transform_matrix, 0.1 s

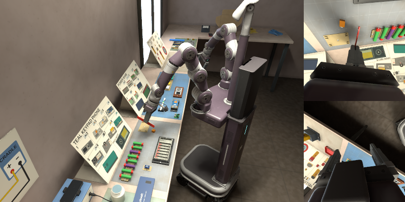R 401 -375 945, 35 -19 -91, -82 41 -40, 94. L 260 498 913, 19 28 -94, -27 94 22, 2. Base. Camera -509 1263 1795, 57 -60 -56, -74 -67 -2
right matrix: -0.452 -0.818 0.355 0.401 -0.892 0.409 -0.193 -0.375 0.013 -0.404 -0.915 0.945; gripper: 0.094
left matrix: -0.944 -0.270 0.192 0.260 -0.211 0.937 0.277 0.498 -0.255 0.221 -0.941 0.913; gripper: 0.002
base: 0.000 0.000 0.000

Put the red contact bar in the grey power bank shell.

right matrix: -0.452 -0.818 0.355 0.401 -0.892 0.409 -0.195 -0.375 0.014 -0.404 -0.915 0.945
left matrix: -0.985 0.120 0.124 0.205 0.152 0.944 0.292 0.528 -0.083 0.306 -0.948 0.909; gripper: 0.000
